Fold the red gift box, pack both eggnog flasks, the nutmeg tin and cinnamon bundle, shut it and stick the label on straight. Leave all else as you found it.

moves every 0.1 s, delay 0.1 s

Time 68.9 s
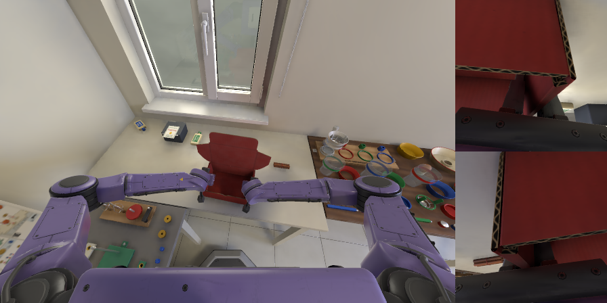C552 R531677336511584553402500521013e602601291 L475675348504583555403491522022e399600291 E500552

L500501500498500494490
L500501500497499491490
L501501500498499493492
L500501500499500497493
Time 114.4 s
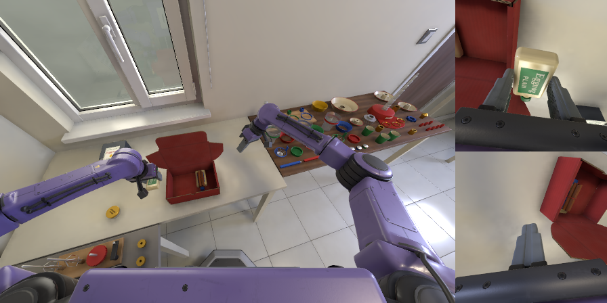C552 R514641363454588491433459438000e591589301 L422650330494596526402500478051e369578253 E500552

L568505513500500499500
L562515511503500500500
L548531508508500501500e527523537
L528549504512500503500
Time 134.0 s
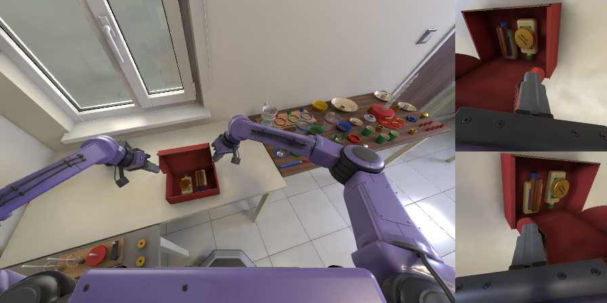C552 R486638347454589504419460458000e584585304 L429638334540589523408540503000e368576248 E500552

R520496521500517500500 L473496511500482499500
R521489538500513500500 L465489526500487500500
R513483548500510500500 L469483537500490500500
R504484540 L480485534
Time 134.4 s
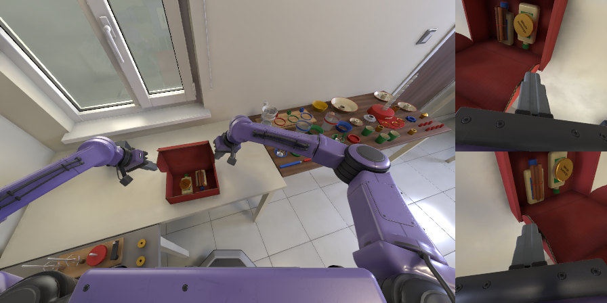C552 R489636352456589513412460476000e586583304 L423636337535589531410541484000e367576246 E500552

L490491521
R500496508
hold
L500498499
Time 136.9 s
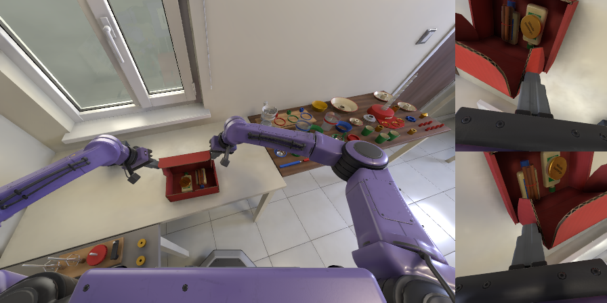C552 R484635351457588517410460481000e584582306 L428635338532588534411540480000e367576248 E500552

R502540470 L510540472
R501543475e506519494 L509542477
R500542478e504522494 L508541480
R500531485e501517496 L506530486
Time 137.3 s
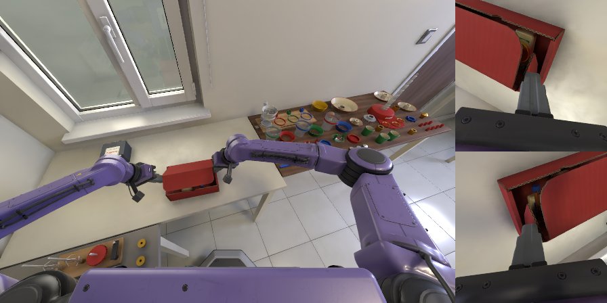C552 R487648339457589517410460481000e589586303 L431648326532589533411540480000e367576243 E500552

R498518490 L505517492
R498507496
hold
hold
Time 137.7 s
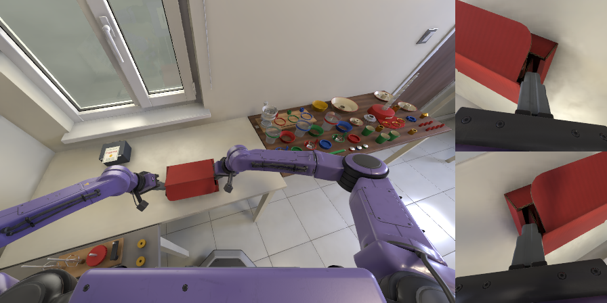C552 R487655335457589516410460481000e590590301 L432655323532589533411540480000e367577242 E500552

hold
R516490499499499499500 L483497504500502499500
R532476498498499497500 L465493511500504498500
R533457495496498493500e522470495 L459491528500508497500
R520444489494497489500e507462502 L468491544501514496500
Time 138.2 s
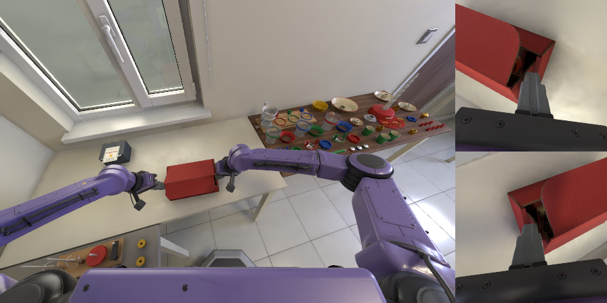C552 R491653334458589515410461481000e593588300 L428654324534589532411541481000e367576240 E500552

R501438486493496486500e485455512 L480493557501518496500
R486440486493496485500e468453516 L486495564501520495500e511517553
R466458488495497486500e450462519 L493495564501521495500e516519557
R449477490497499489500e435475519 L502496559502521495500e521520558
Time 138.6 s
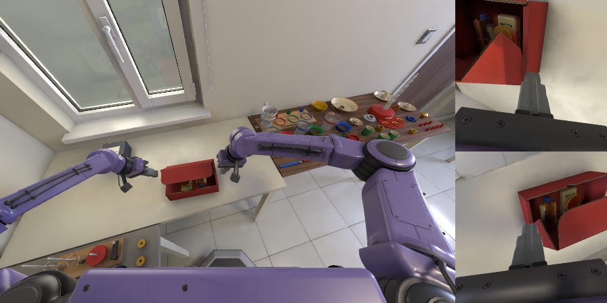C552 R494635331469595509406471480000e591575303 L419652340542587526411545497000e368579251 E500552

R436493492499500492500e426486516 L523499546504520496500
R431501494500500493500e420495511 L543504532505518497500
R429504496500500494500e418499504 L559508521505517498500
R433504496500500495500e421501498 L565509515506515499500
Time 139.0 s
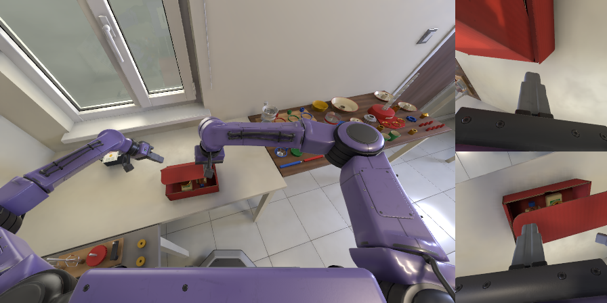C552 R477629329480598506404481480000e570568308 L424651356552584517415549519000e375585268 E500552

R451503496 L566513509505513499500
R473501497501500499500 L562515503504510499500
L544512500
L525507499
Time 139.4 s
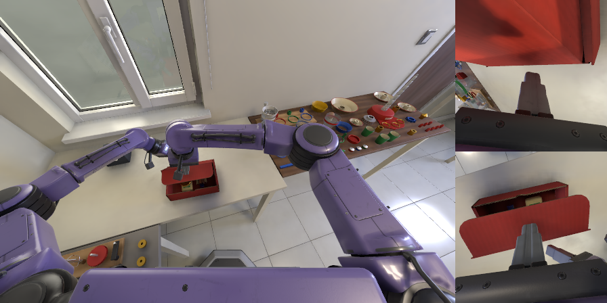C552 R459631327485599505403487480000e550569307 L445656360556582513420549534000e383589279 E500552

L509502499
Le499504498
hold
hold
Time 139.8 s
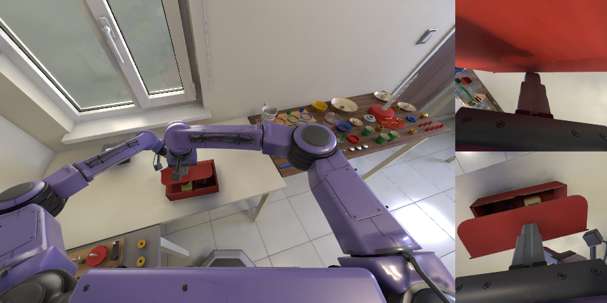C552 R458631327485599506403486480000e548569307 L451658360556582512421549537000e384590281 E500552

hold
hold
hold
hold
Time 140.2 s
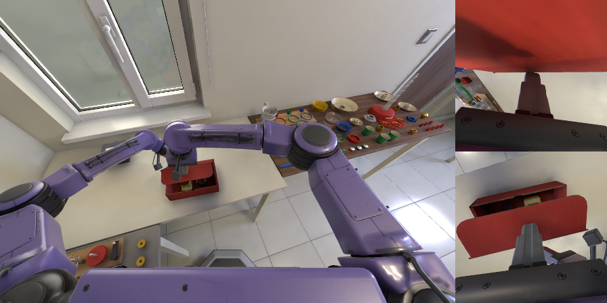C552 R458630327485599506403486480000e549568307 L451657360556582512421549537000e384590280 E500552

hold
hold
hold
R503509488 L501502499500501500500
R504520478 L502504498
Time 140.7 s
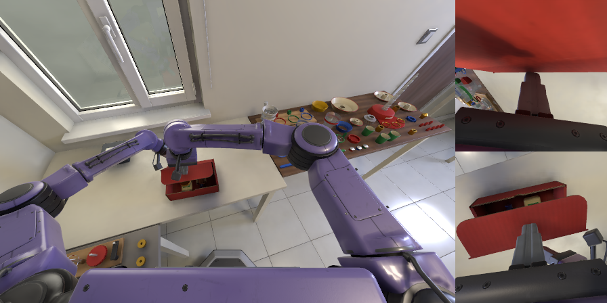C552 R458630327485599506403486480000e549569307 L451657360556582512421549537000e384590280 E500552

R505531476 L502505497
R504537483e502517502 L503504496
R502540492e499520501 L506502494
R501542498e496524500 L509500492
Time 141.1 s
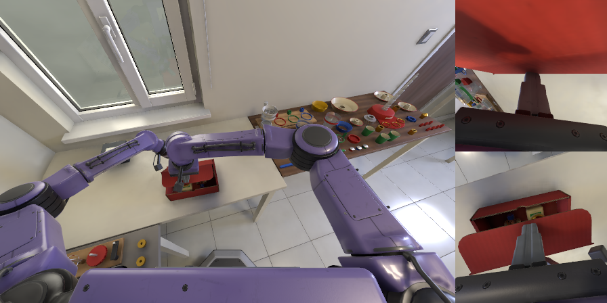C552 R460638321485599506403486480000e550571308 L451658360556582512421549537000e384591280 E500552

R499538503e495522499 L509501492e498501498
R499531507e496520498 L506502493
R498522508
R499518507 L501504497
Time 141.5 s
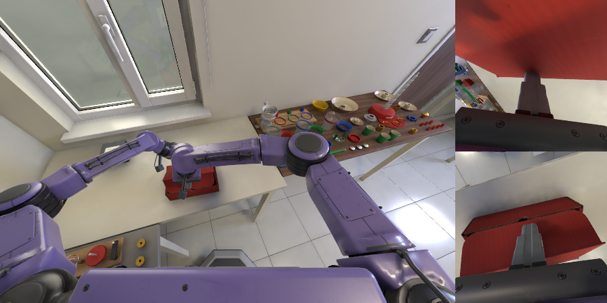C552 R459650321485599505403486479000e549577307 L454657358556582513421549537000e383590280 E500552

R500515505 L501506497
R500515502 L501507497
R501516499 L501508496
R501517496 L501510495
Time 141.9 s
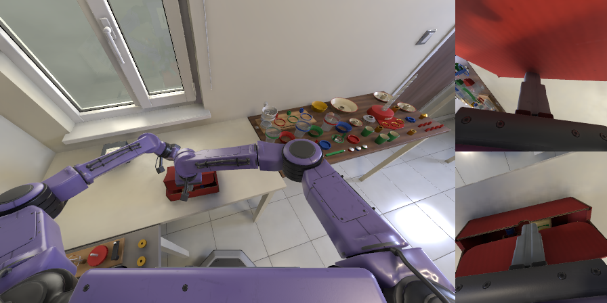C552 R459657322485599505403486479000e548582307 L454659357557581513421549537000e384591280 E500552

R501513496 L501510495
R500507497 L501511495
hold
hold
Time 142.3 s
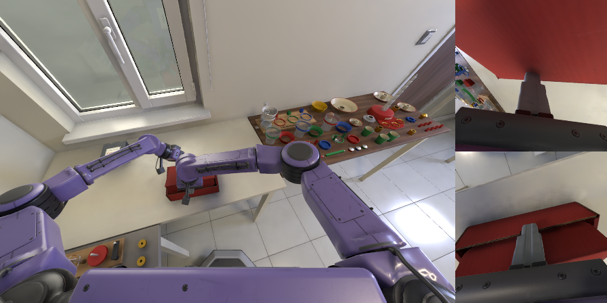C552 R460662321485599506403486479000e548584307 L454660357557581513421549538000e383591280 E500552

R500500502
R500500502
hold
hold
R514483494499500502500
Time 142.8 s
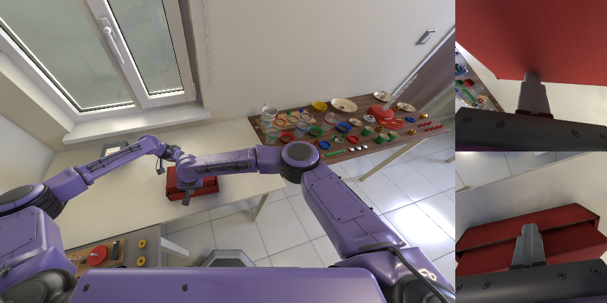C552 R460662320485599506403486479000e548584307 L454660357557581513421549538000e383591280 E500552

R527466489497500506500e545482507
R538449494495500510500e564477507
R539443504494500514500e570483502
R535448523492499515500e564493497
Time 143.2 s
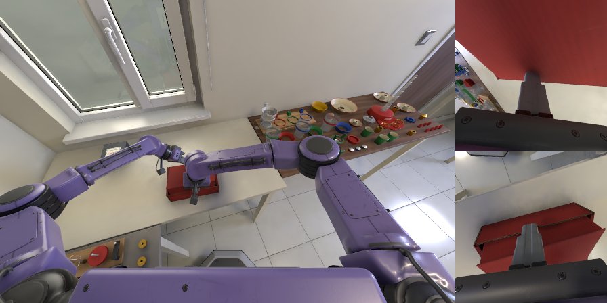C552 R468652318478597503404479480000e558580308 L454661357557581513421549538000e384591280 E500552

R528459537492498514500e548501495
R517484543493498511500e527513495
R508507543495499507500
R501523540497499504500
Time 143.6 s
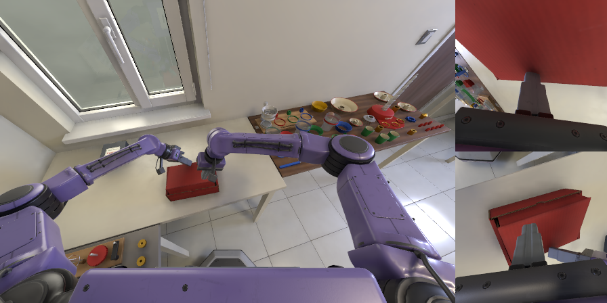C552 R476640329463593495409463481000e575578307 L454660357557581513421549538000e383591280 E500552

R498531536498499503500
R498532523e490522498
R500533509e495521497 L499504497
R501531497e499518497 L491489499
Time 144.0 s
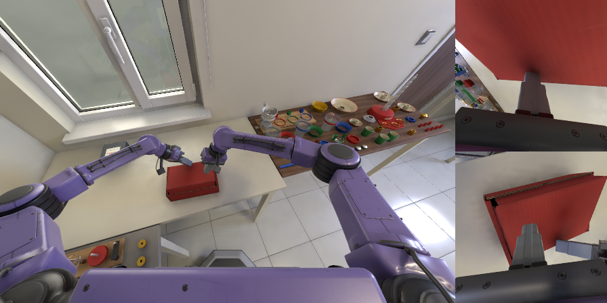C552 R476650339461591492411460481000e572586307 L454660357557581513421549537000e384591279 E500552

R502530494e500515497 L480472499499499501500
R501523494 L467460493500497501500
R500517496 L458459484501495502530
R500515497 L453465475501493503500
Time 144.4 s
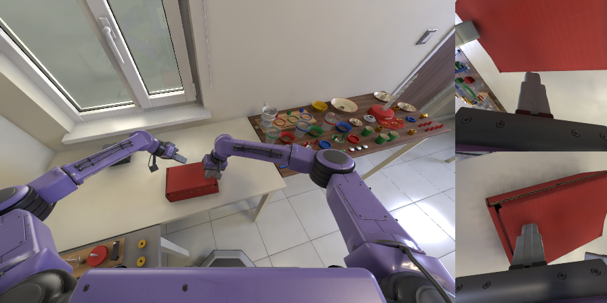C552 R477659337460591492411459481000e572591306 L447652355556582513420548536000e381588276 E500552

R500515497 L451469470501492503500
R500513498 L450470468501492503500
R500509499 L453472469501493503500
L466480477500495502500
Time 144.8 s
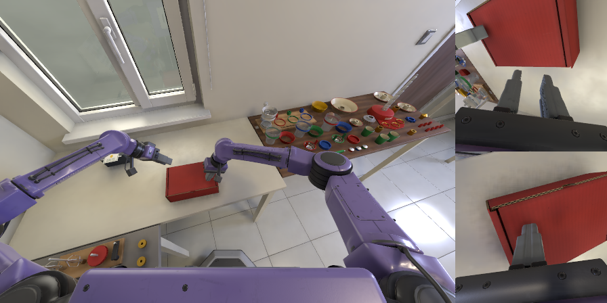C552 R477663337460591492411459481000e572593305 L431642346551584520416545529030e372581262 E500552

R500503499
hold
hold
hold
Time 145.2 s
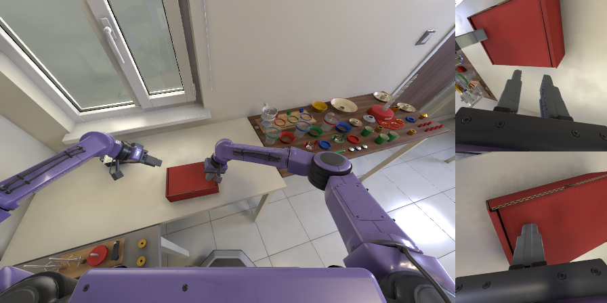C552 R477663337460591492411459481000e572593306 L425638342550584521414544527030e368577253 E500552

L499500501500499500500
L499501502500497499500
L498503506500493497500
L496506512500487494500
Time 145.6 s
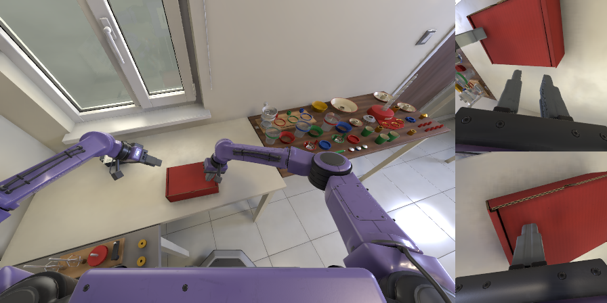C552 R477663337460591492411459481000e572593306 L425638342550584522414544525030e368577253 E500552

L493509517501480491500
L488512523501474488500
L481514527502468486500
L473516531503463484500
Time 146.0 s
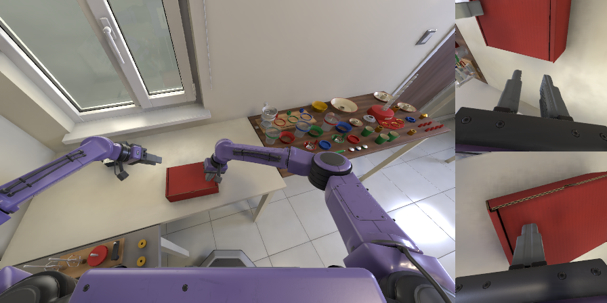C552 R476663337460591492411459481000e572593305 L422641348552579534415553506030e368578252 E500552

L463517532504459482500
L453517532506456481500
L442517529508454481500
L433515524510453481500
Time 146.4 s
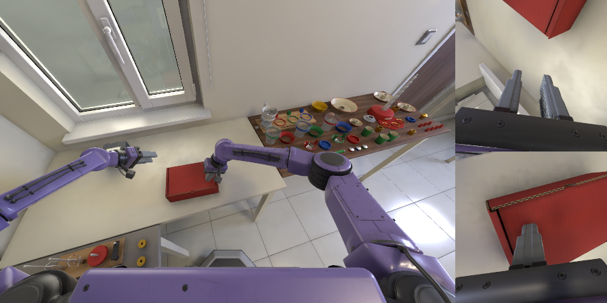C552 R477663337460591492411459481000e572593305 L411646358545567559433569474030e368579250 E500552

L425514517512453482500
L420511509513454483500
L417509501515456484500
L418506493516459486500
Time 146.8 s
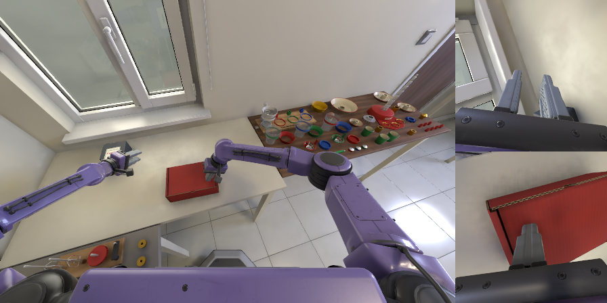C552 R477663337460591492411459481000e572593305 L387651364520551584467584457030e367579247 E500552

L422504487516464488500
L429501482516468490500
L439499480515473492500
L450499480513478494500
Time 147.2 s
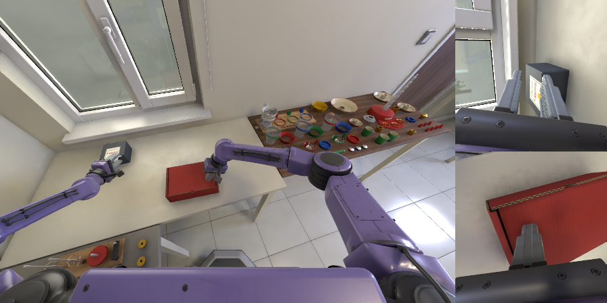C552 R477663337460591492411459481000e572593305 L363652360490535593496594465030e367579244 E500552

L463498484510484496500
L475499488507489497500
L486499494
hold
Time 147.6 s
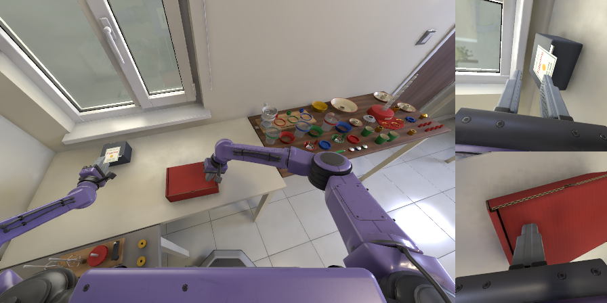C552 R477663337460591492411459481000e572593306 L351651355474525593506597476030e367580242 E500552

L498500499
L500500500
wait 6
L500515500503500501500
L500528501505500502500
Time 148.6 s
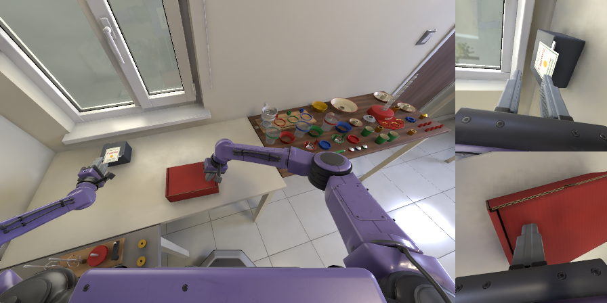C552 R477663337460591492411459481000e572593306 L350651354473524593507597477030e367580242 E500552

L500535506506500502500
L498531512505500501500
L496520518
L494511520
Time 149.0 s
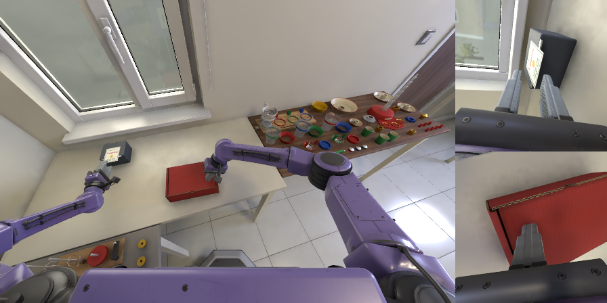C552 R477663337460591492411459481000e572593305 L350660356473518594505598482030e369585250 E500552

L494504522
L494501522
L496500516
hold
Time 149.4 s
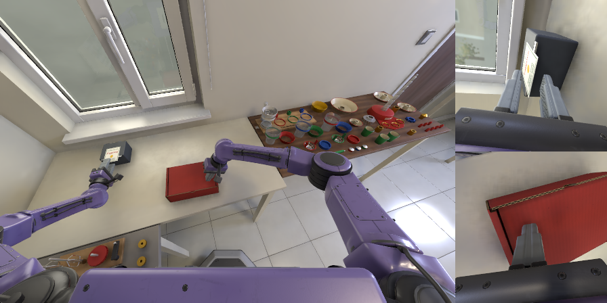C552 R477663337460591492411459481000e572593306 L348663362473517595505598483030e371589257 E500552

hold
L499500500500499500470
hold
hold
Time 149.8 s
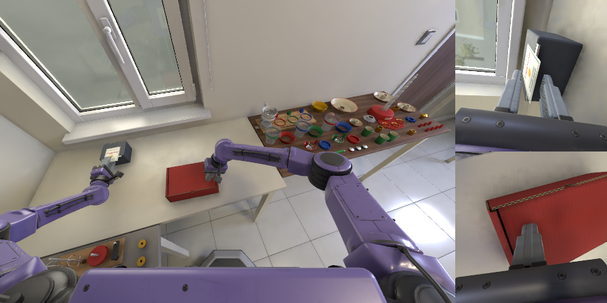C552 R477663337460591492411459481000e572593306 L347663365473518595505598483030e372590259 E500552

hold
L500501500500500500500
hold
hold
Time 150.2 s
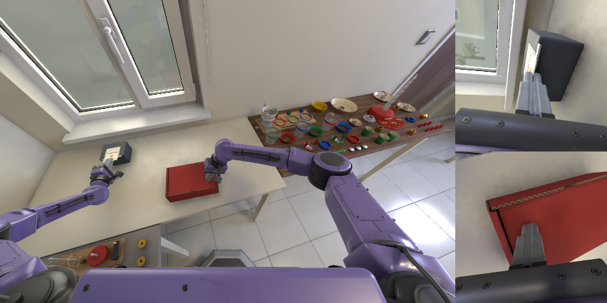C552 R476663337460591492411459481000e572593306 L347662365472517595505599484000e372590259 E500552

hold
L502481493498500499500
L506463486
L519453477497501499500
L534457474498501499500
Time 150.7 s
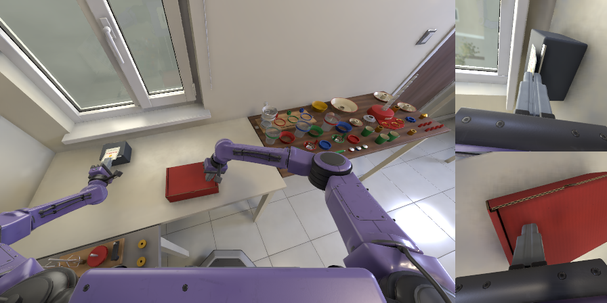C552 R477663336460591492411459481000e572593305 L348658363472518594505598482000e370586254 E500552

L550473477
L560486481499501500500
L566495483
L568499483500502500500
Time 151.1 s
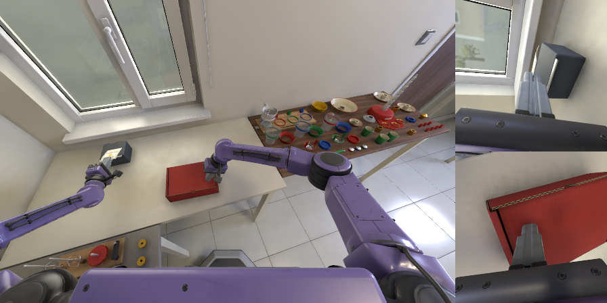C552 R476663337460591492411459481000e572593306 L360647355473520594506598480000e367579243 E500552

L568500483
L569500483500502500500
L569500483
L569500483
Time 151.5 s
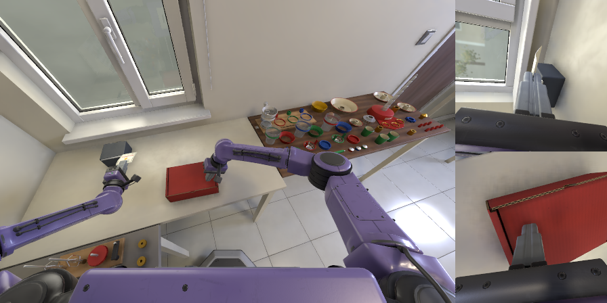C552 R476663337460591492411459481000e572593306 L383647350474520594506598480000e367580243 E500552

L568500483500501500500e505514521
L568500483500502500500
L568500483
L568500483
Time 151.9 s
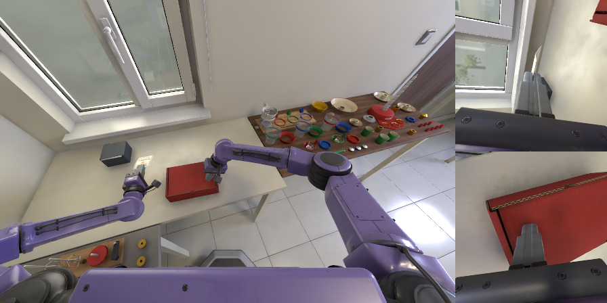C552 R476663337460591492411459481000e572593306 L405647344475521595505598480000e368584249 E500552

L568500483500501500500
L568500483500501500500
L568500483500502500500e526532539
R500500502 L568500483e531535539
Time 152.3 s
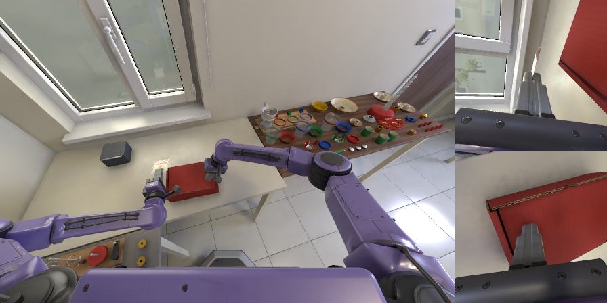C552 R476663337460591492411459481000e572593306 L424647339477521595505598480000e373591261 E500552

R494490510 L568500483e537538538
R487479522 L566503484499501499500e541537536
R478478538 L553515490495501498500e537531528
R474485547500499500500 L536528496491501498500
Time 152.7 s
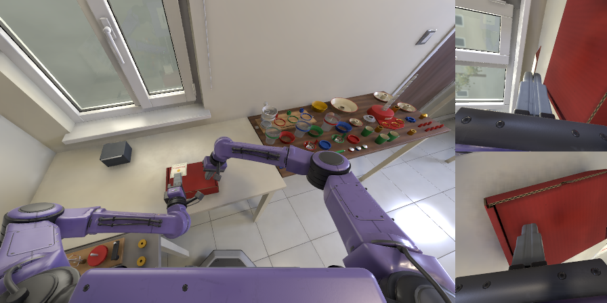C552 R475661339460591492411460481000e569592306 L449647333478521595504598480000e384603274 E500552

R479494538 L518535501489500498500
L507533502490500498500
L502523502493500498500
hold
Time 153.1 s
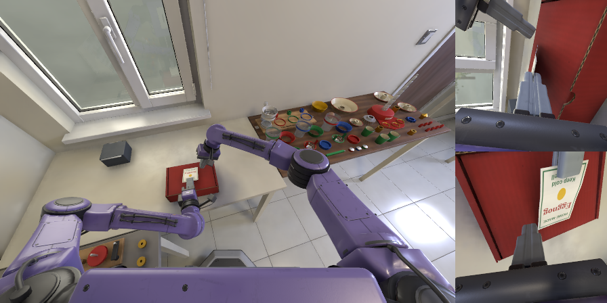C552 R469657351461592491411460480000e556591306 L459656332479531593507595470000e392609279 E500552

hold
R500500500
hold
hold
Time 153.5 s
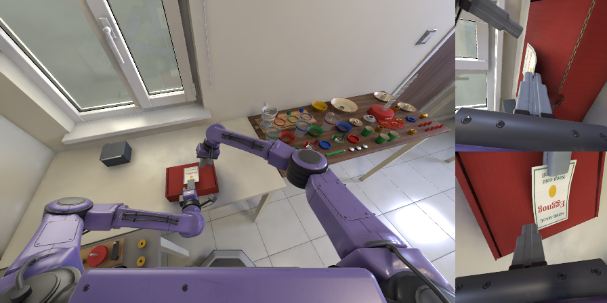C552 R468657352460591492411460480000e555591306 L458659332479534592507594467000e392609279 E500552

hold
R480504496 L500500499500500500512
R462508492
R453512489500499500500
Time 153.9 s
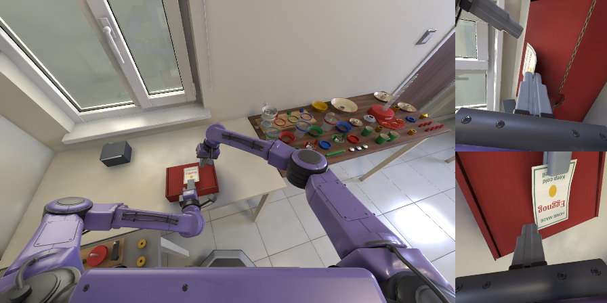C552 R467657352460591492411460480000e554591306 L458659332479534592507594467004e392609279 E500552

R459514491 L499500500
R474514494500500500500
R488512497 L502499499
L504499493
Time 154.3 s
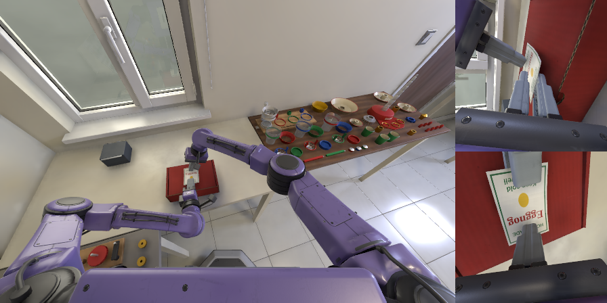C552 R455661349461592491411460480000e540593302 L459659332479534592508594467012e393609279 E500552

R500505500 L505498483
L507498469
L509499458500499500500e506515493
Re498505498 L510504457e508520491
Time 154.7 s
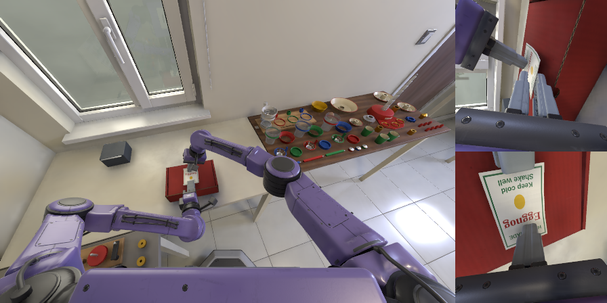C552 R453662349460591491411459480000e537593302 L459659328479534592507594467012e392610279 E500552

L508513464
L504528482
R500505499 L500539499
R502505491 L496535514
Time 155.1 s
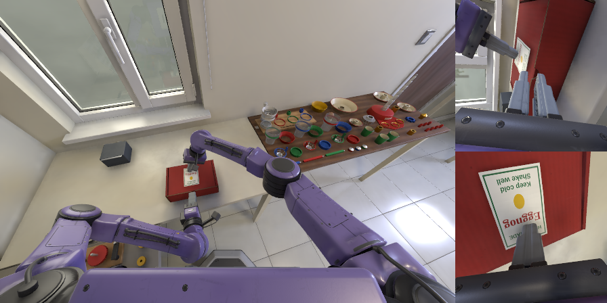C552 R453663349460591492411459480000e537594302 L462662316479534592508594467012e395616276 E500552

R504505481 L495524520
R506505472 L496510517
R508506467
R508507464e529502506
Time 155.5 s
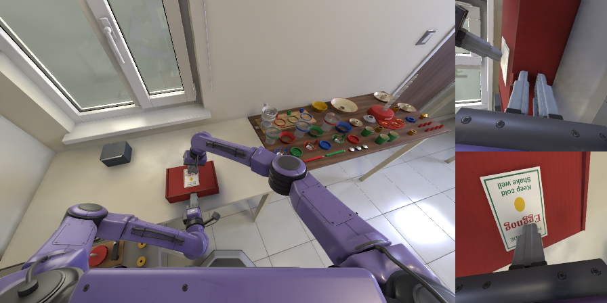C552 R454663346460591493411460480000e543594303 L462671319479533592508594468013e398617278 E500552

R508506466e527502505 L499502506
R508506465
R507506466
R506506474 L499501504
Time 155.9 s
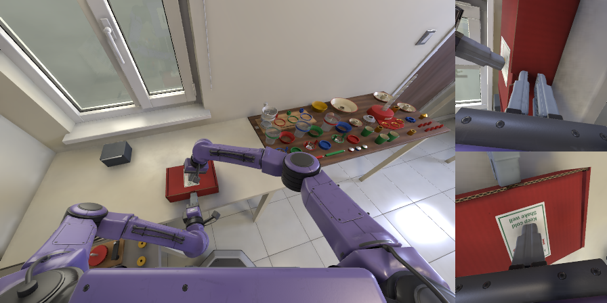C552 R456663336460591494411459479000e552593306 L461671320479533592508594468013e398617278 E500552

hold
R502505491
hold
R501505495
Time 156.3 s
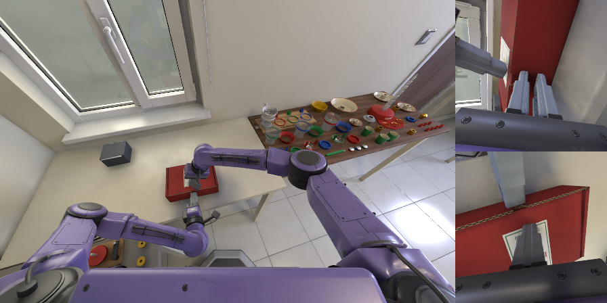C552 R457663330460591493411459479000e556592306 L461671320479533592508594468013e398617278 E500552

hold
R506495497 L497496493499501500500
R516477499499500499500e518488504 L494489477499503500500
R531464504500500499500e532479506 L482483466500506500500
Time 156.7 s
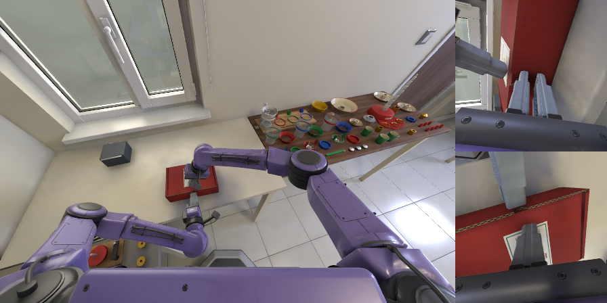C552 R458662329460591492411460479000e556592306 L461671319479534592507594467012e398616278 E500552

R545458510502501499500e546475504 L467480465501509500500
R557463512503501498540e552475501 L452480471502512500540
R562468515503501498540e556478496 L443481478502513500540
R564471516503501497540e555480492 L440482481501514500540
